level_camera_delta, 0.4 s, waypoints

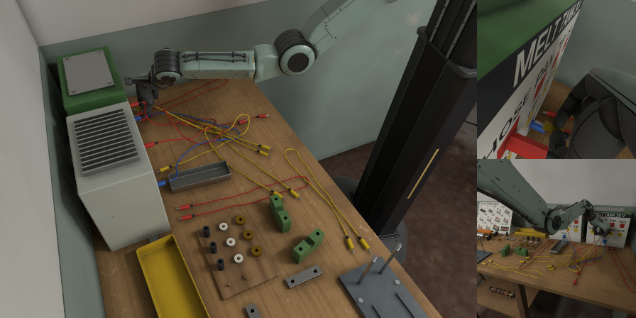R -317 728 883, -27 96 -11, -39 -1 92, 0, tips 21 44 129, 24 68 132, 8 54 76, -13 51 68. Base. Camera 827, 0 74 67, 100 1 0

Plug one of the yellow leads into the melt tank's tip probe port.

R492499497502499497501t503513493i503486491m500500500r500500500 B500500500
